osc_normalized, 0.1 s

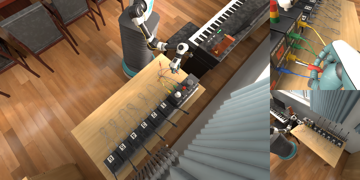R 533 -379 146, 39 -17 -91, -40 -92 0, 1, tips 18 34 106, 18 57 108, 7 45 63, -10 42 56, -22 42 51. Base. Camera 454 -1048 1199, -16 31 -94, 89 45 0

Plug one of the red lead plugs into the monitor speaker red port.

[0.054, -0.058, -0.051, 0.001, 0.003, 0.007, 0.99, 0.000, 0.000, 0.000, 0.000, -0.007, -0.008, 0.000, 0.000, 0.000, 0.000, 0.000, 0.000, 0.000, 0.000, 0.000, 0.000, 0.000, 0.000]
